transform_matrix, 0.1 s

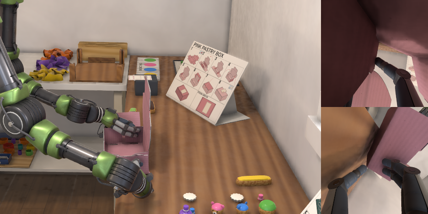R 556 -202 911, 5 97 -22, -56 21 80, 33, tips 0 -26 145, 12 25 147, -12 24 147. L 532 126 914, 91 -22 -35, 20 98 -9, 0, tips 0 8 145, 12 -8 146, -12 -8 147. Base. Camera 555 -1640 1690, 4 93 -36, 100 -3 3
right matrix: -0.827 -0.559 0.051 0.556 -0.081 0.209 0.975 -0.202 -0.556 0.802 -0.218 0.911; gripper: 0.033; thumb: 0.000 -0.026 0.145; index: 0.012 0.025 0.147; middle: -0.012 0.024 0.147
left matrix: -0.365 0.200 0.909 0.532 -0.010 0.976 -0.219 0.126 -0.931 -0.089 -0.354 0.914; gripper: 0.000; thumb: 0.000 0.008 0.145; index: 0.012 -0.008 0.146; middle: -0.012 -0.008 0.147
base: 0.000 0.000 0.000

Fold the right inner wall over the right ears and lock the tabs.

right matrix: -0.842 -0.534 0.072 0.555 -0.026 0.175 0.984 -0.184 -0.539 0.827 -0.161 0.916; gripper: 0.044; thumb: 0.000 -0.032 0.145; index: 0.012 0.031 0.147; middle: -0.012 0.033 0.147
left matrix: -0.344 0.196 0.918 0.532 -0.005 0.978 -0.211 0.128 -0.939 -0.077 -0.335 0.907; gripper: 0.001; thumb: 0.000 0.000 0.142; index: 0.012 -0.001 0.144; middle: -0.012 0.002 0.142
